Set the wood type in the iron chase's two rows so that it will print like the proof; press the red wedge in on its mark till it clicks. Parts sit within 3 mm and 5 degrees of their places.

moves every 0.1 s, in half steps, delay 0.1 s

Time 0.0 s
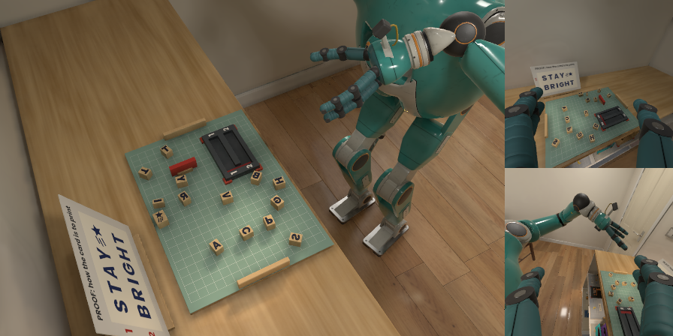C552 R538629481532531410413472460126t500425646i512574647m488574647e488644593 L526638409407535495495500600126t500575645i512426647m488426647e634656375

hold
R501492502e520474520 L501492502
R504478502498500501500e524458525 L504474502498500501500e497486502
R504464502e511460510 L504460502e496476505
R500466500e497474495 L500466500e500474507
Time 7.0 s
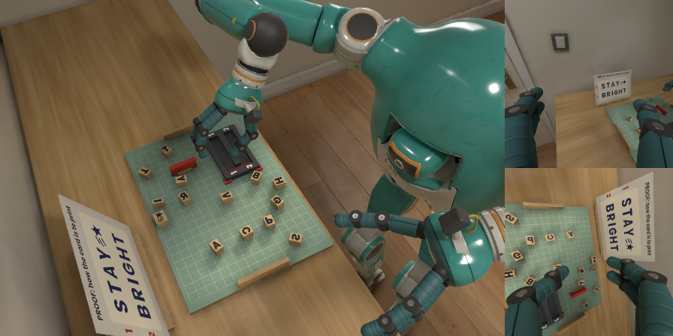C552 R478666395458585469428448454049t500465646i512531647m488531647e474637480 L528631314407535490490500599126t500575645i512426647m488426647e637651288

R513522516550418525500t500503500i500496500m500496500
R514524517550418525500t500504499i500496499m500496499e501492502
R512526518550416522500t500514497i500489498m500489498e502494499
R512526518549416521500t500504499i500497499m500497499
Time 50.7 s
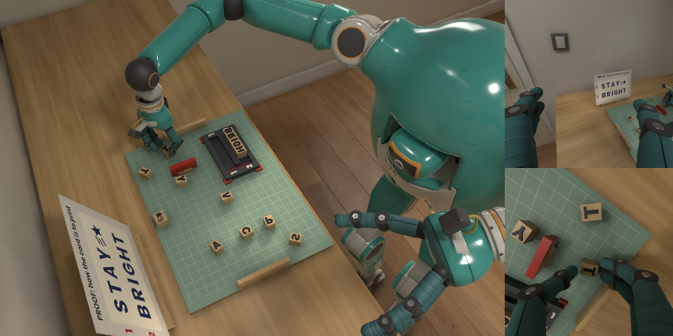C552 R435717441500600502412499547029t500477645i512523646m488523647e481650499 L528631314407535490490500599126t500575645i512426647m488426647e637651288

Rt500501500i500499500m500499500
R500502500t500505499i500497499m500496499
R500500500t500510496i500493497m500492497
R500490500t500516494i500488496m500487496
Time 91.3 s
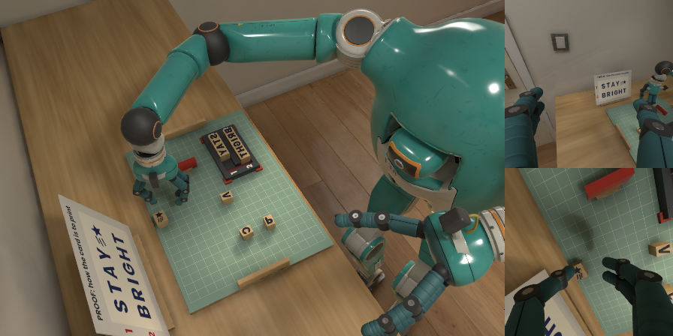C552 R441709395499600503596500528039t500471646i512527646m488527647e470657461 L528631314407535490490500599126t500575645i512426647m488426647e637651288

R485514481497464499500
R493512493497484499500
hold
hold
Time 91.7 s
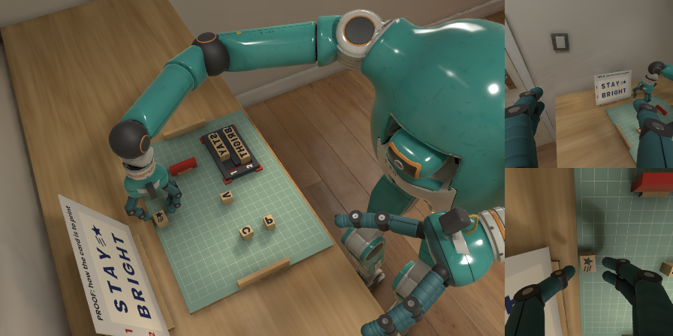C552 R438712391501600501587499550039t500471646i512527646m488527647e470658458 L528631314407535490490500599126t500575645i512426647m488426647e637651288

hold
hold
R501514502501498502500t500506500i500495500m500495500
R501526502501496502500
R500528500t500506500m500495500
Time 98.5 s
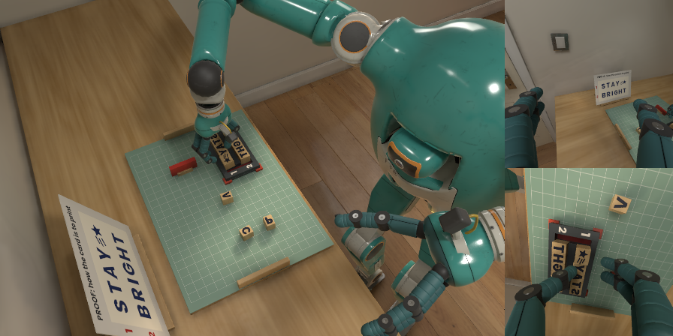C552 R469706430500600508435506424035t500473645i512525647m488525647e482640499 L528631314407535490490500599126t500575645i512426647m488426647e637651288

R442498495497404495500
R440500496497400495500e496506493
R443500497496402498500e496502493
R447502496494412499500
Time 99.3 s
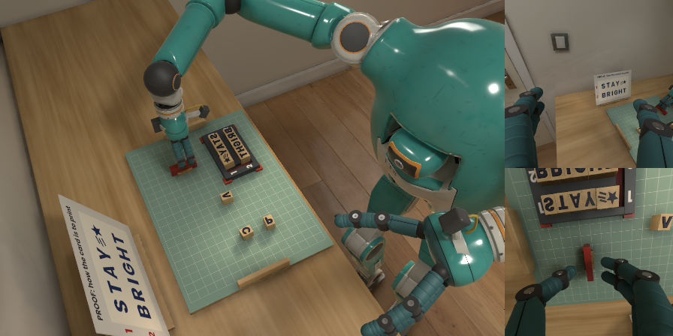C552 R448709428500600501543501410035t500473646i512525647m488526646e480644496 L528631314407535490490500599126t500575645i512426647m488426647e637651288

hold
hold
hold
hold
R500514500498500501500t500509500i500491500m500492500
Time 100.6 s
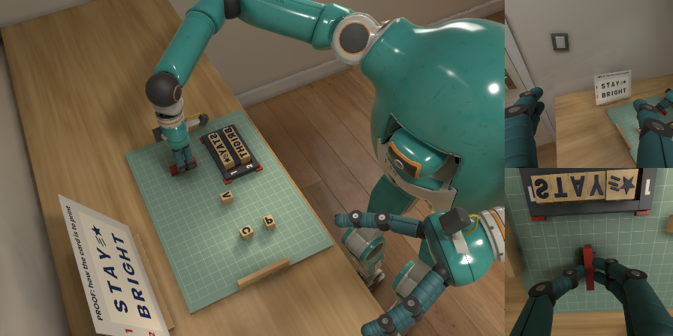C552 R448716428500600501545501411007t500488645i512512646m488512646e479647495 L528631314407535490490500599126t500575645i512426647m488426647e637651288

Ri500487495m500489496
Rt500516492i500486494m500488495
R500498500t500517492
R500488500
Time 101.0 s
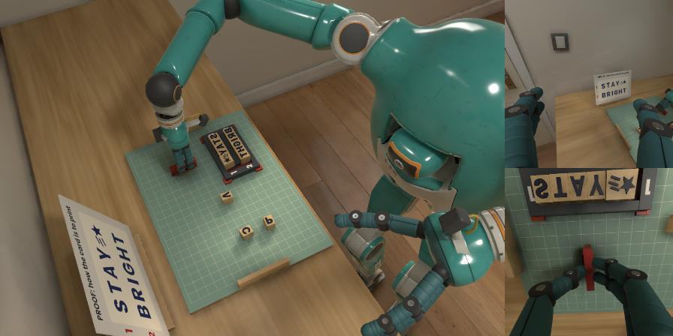C552 R448716428500600501545501411007t500489645i512512646m488512646e479647495 L528631314407535490490500599126t500575645i512426647m488426647e637651288

R503476501m500487495
R519464500502500499500
R542456499
R580458498504500495500
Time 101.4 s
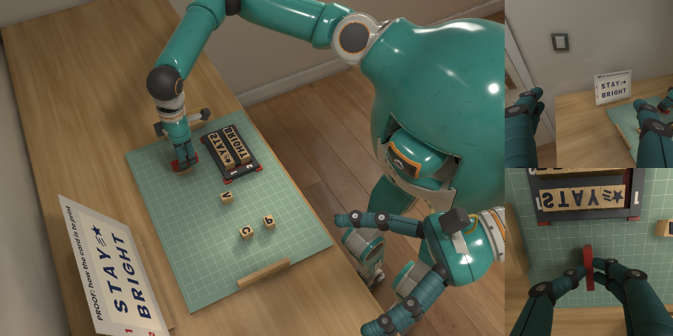C552 R452708428500600502545501411006t500489645i512512646m488512646e480643497 L528631314407535490490500599126t500575645i512426647m488426647e637651288

R610468497503500491500
R619482499503500491500
R609496498503500491500
R580504498505500492500
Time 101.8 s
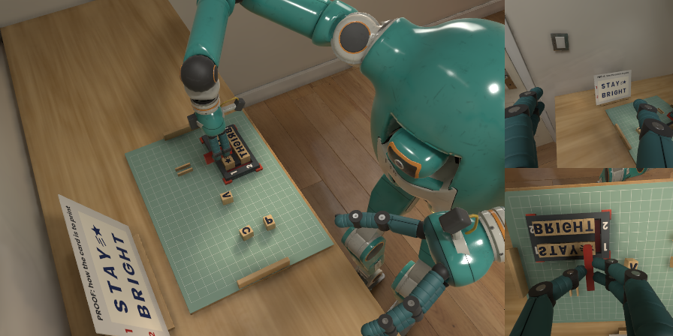C552 R476704428505600504545501411006t500489645i512512646m488512646e483639500 L528631314407535490490500599126t500575645i512426647m488426647e637651288

R549508499
R521516499
R507522500
R500514500
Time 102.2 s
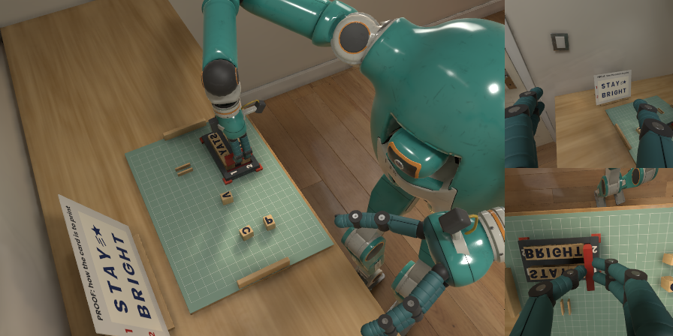C552 R483706428507600505545502411006t500489645i512512646m488512646e482639499 L528631314407535490490500599126t500575645i512426647m488426647e637651288

R500504500499500498500
hold
hold
hold
R498508501497504499500
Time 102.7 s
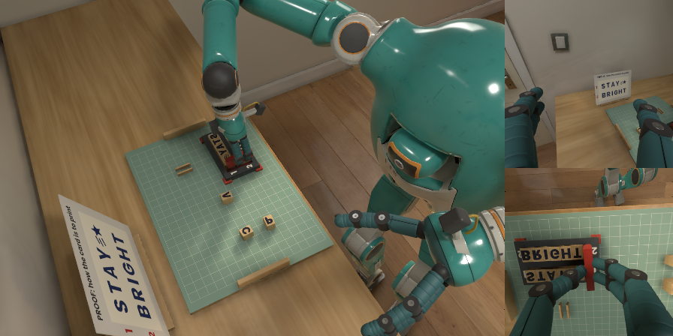C552 R483707428508600505545501411006t500489645i512512646m488512646e482640499 L528631314407535490490500599126t500575645i512426647m488426647e637651288

R497514502494506499500
R498516504
R498514504
R498510501
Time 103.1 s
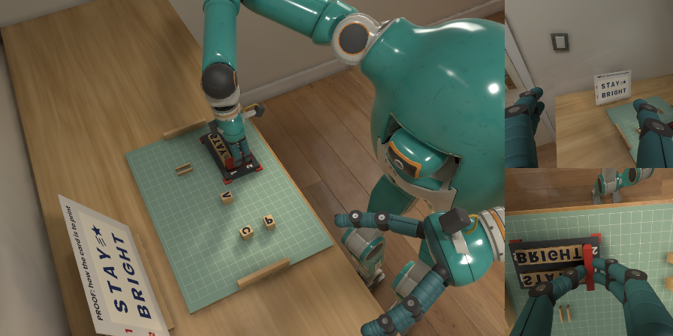C552 R483710428509600502543498410006t500489645i512512646m488512646e483639501 L528631314407535490490500599126t500575645i512426647m488426647e637651288

R497506499
R497504499
R497502499499502503500
R500504500497502507500
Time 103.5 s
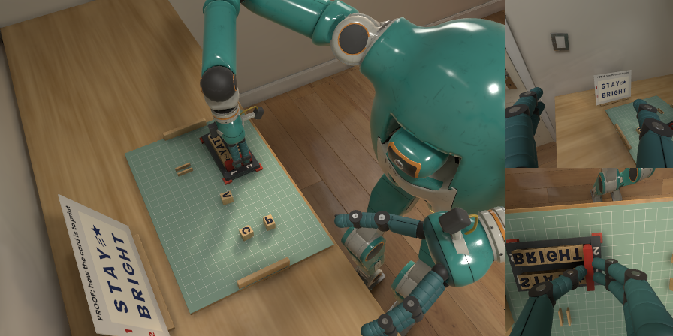C552 R482712428508600502543498410006t500489645i512512646m488512646e483640501 L528631314407535490490500599126t500575645i512426647m488426647e637651288

R504506502493500512500
R504508502495500510500
R504510502497500507500
R501514502
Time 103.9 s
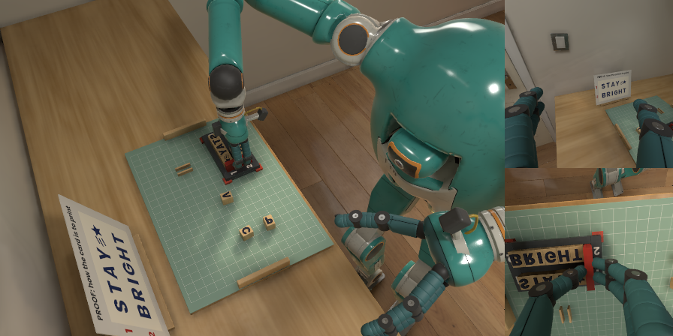C552 R483713428501600499542498409006t500489645i512512646m488512646e485638502 L528631314407535490490500599126t500575645i512426647m488426647e637651288

R500514500
R500516500
R499520503
hold
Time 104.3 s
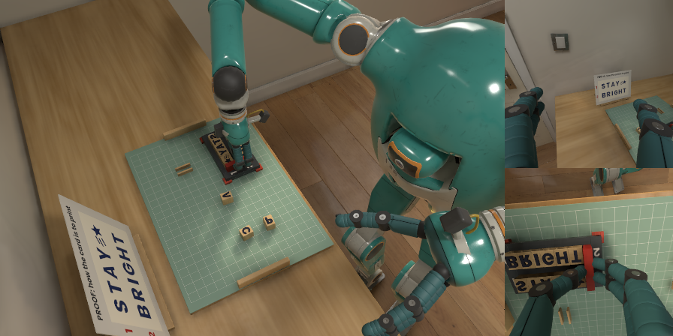C552 R483714428500600498542498409006t500489645i512512646m488512646e485638502 L529631314407535490490500599126t500575645i512426647m488426647e637651288

Rt500518491i500485494m500486494
R500516500t500519491i500484494
Rt500519490i500484493m500485494
Rt500520490i500483493
R500510500m500484494
R500502500t500521489i500482493m500484493
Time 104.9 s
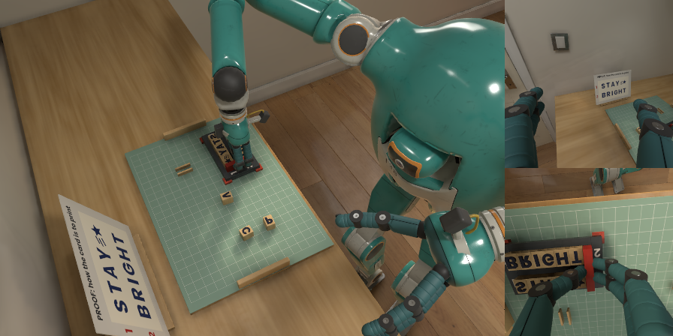C552 R483714428500600498542498409006t500489644i512512646m488512646e485638502 L528631314407535490490500599126t500575645i512426647m488426647e637651288

R500500500
R500498500i500482492
hold
R500498500
Rt500520490i500483493m500485494
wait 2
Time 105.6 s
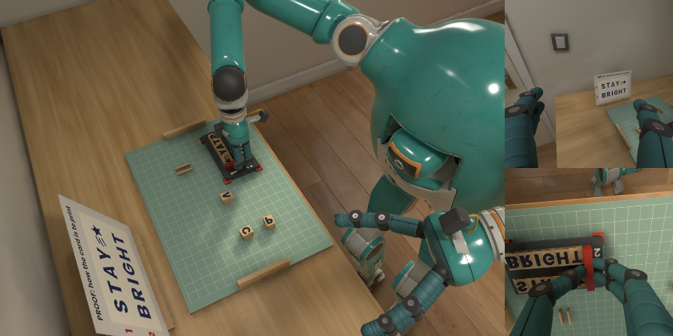C552 R483714428501600498542498409009t500487645i512512647m488513646e485638502 L528631314407535490490500599126t500575645i512426647m488426647e637651288

R500500500t500510496i500491497m500492497
R500502500t500500499i500499500m500499500
Rt500499500i500501500m500501500
Rt500498500i500503500m500503500
R498500501t500497500i500504500m500504500
R500494500t500492500i500509500m500509500
R500484500t500483500i500516500m500516500
R500476500t500478500i500521499m500521500
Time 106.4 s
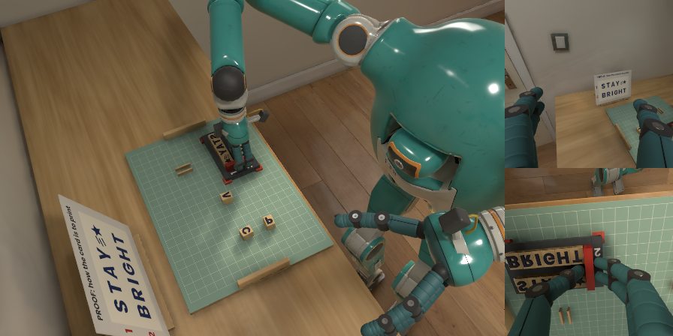C552 R483713429501600499542498409021t500481645i512519647m488520646e485637503 L528631314407535490490500599126t500575645i512426647m488426647e637651288

R500468500i500516500m500515500
R501460497498500501500m500509500
R498460489498510504500t500496500i500504500
R494462476494522509500
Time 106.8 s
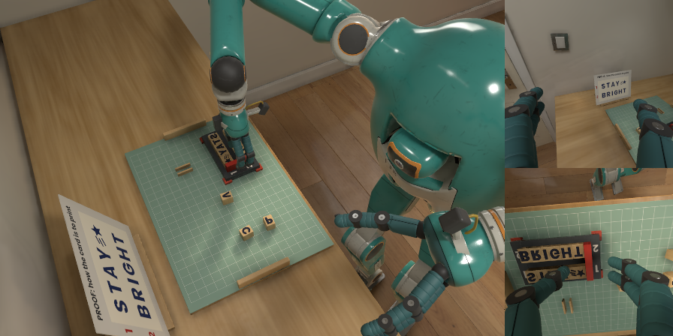C552 R483707428500600498542498409057t500462645i512536647m488536646e486635503 L528631314407535490490500599126t500575645i512426647m488426647e637651288

R491454453487540516500
R486442435480556520500e477512468
R483448430475560521500
R484466434473554517500
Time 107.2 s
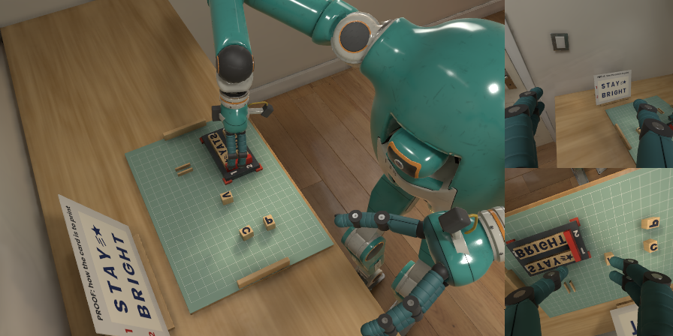C552 R479695417485598489510491401060t500461645i512538647m488538646e481637497 L528631314407535490490500599126t500575645i512426647m488426647e637651288

R488482453477540512500
R494492473485524507500
R497498488495512503500
R498500497498504501500
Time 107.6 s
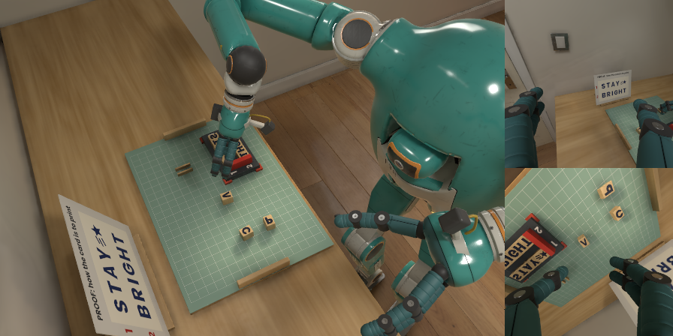C552 R477691408472594481486477404060t500461645i512538647m488538646e478641492 L528631314407535490490500599126t500575645i512426647m488426647e637651288

hold
hold
hold
hold
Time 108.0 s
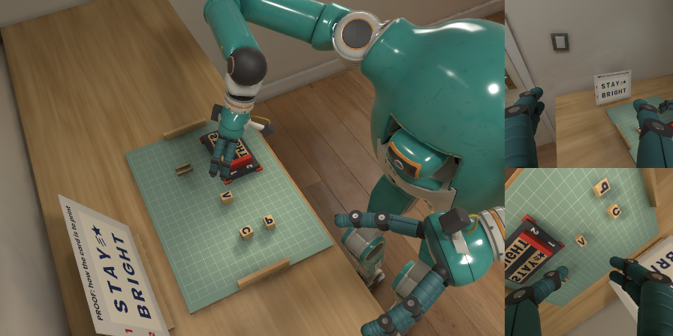C552 R476691407472594481485476404060t500461645i512538647m488538646e478640492 L528631314407535490490500599126t500575645i512426647m488426647e637651288

hold
hold
hold
hold
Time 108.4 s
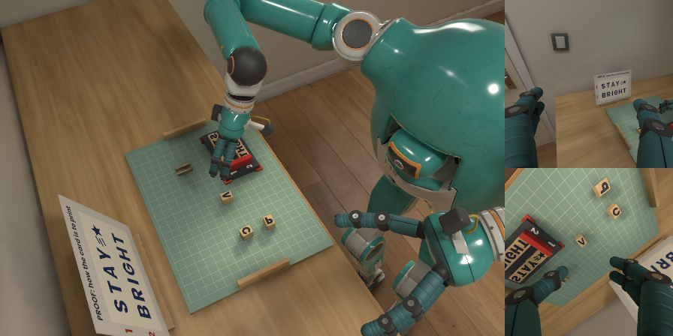C552 R476691407472594481485476404060t500461645i512538647m488538646e478640492 L528631314407535490490500599126t500575645i512426647m488426647e637651288

hold
hold
hold
hold
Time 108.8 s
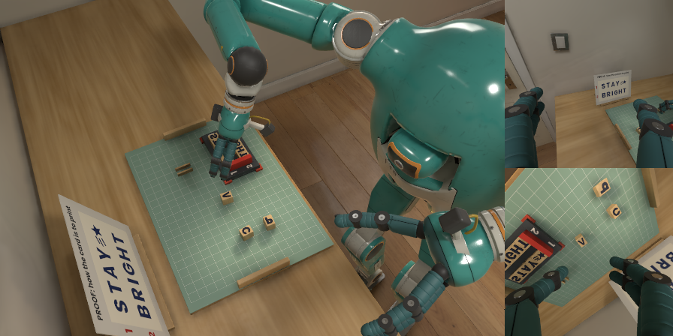C552 R476691407472594481485476404060t500461645i512538647m488538646e478640492 L528631314407535490490500599126t500575645i512426647m488426647e637651288

done
